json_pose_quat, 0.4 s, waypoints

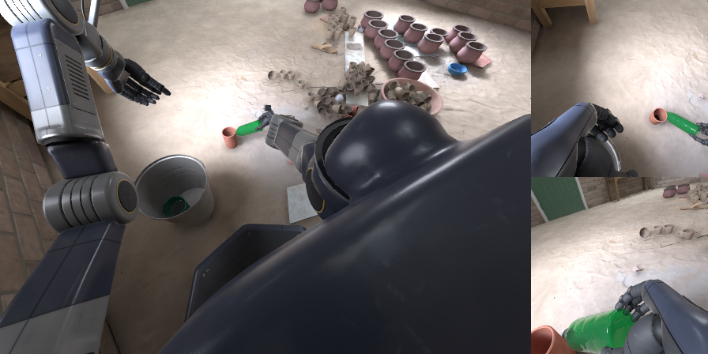R 636 -516 153, 58 44 -68, 57 -82 -5, 53, tips 15 12 125, 21 78 125, 4 81 125, -12 76 121, -27 76 109. L 615 -139 542, -28 -53 -80, -89 -18 43, 56, tips 15 -12 124, 21 -82 126, 4 -82 125, -12 -83 122, -27 -85 109. Camera 81 -46 864, 35 -33 -87, -68 -73 0
{"right": {"position": [0.636, -0.516, 0.153], "rotation": [0.139, -0.878, -0.264, -0.373], "gripper": 0.053, "thumb": [0.015, 0.012, 0.125], "index": [0.021, 0.078, 0.125], "middle": [0.004, 0.081, 0.125], "ring": [-0.012, 0.076, 0.121], "little": [-0.027, 0.076, 0.109]}, "left": {"position": [0.615, -0.139, 0.542], "rotation": [0.311, 0.767, -0.560, 0.044], "gripper": 0.056, "thumb": [0.015, -0.012, 0.124], "index": [0.021, -0.082, 0.126], "middle": [0.004, -0.082, 0.125], "ring": [-0.012, -0.083, 0.122], "little": [-0.027, -0.085, 0.109]}}

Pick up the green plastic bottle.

{"right": {"position": [0.635, -0.507, 0.153], "rotation": [0.148, -0.873, -0.283, -0.369], "gripper": 0.037, "thumb": [0.013, 0.042, 0.118], "index": [0.020, 0.064, 0.123], "middle": [0.004, 0.069, 0.123], "ring": [-0.012, 0.074, 0.121]}, "left": {"gripper": 0.055, "thumb": [0.015, -0.011, 0.124], "middle": [0.004, -0.083, 0.125]}}
